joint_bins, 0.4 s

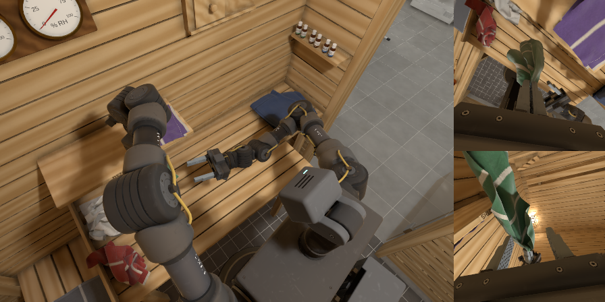R joints 69 40 -102 123 28 -6 61, 484 5 365, 34 92 17, -94 35 0, 61. L joints 143 -4 -141 73 -54 69 -2, 556 94 506, -7 -2 -100, 25 -97 0, 2. Torso joints 806. Base. Camera 110 244 1189, 36 -40 -85, -72 -70 2

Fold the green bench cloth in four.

135 104 131 112 127 116 136 82 128 128 127 127 128 129 127 1 127 128 128 128
